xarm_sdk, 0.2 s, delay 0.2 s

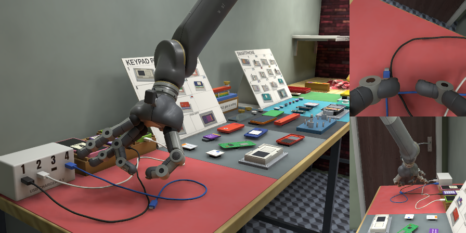R 541 153 881, -13 57 -81, 93 36 10, 20, tips 0 -23 158, 30 125 157, 0 21 160, -30 123 159. Camera 52 652 1161, 61 -76 -22, -78 -62 1
arm.set_servo_cartesian([540.7, 153.0, 880.8, 172.8, -35.3, 115.2])
arm.set_gripper_position(111)
arm.move_thumb(0.0, -22.7, 158.3)
arm.move_index(30.3, 124.6, 157.0)
arm.move_middle(0.0, 20.5, 160.5)
arm.move_ring(-30.3, 122.9, 158.6)

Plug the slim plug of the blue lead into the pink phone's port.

arm.set_servo_cartesian([508.4, 146.6, 856.5, 173.3, -35.6, 116.7])
arm.set_gripper_position(112)
arm.move_thumb(0.0, -22.8, 158.3)
arm.move_index(30.3, 125.2, 157.2)
arm.move_middle(0.0, 20.6, 160.4)
arm.move_ring(-30.3, 125.5, 156.1)
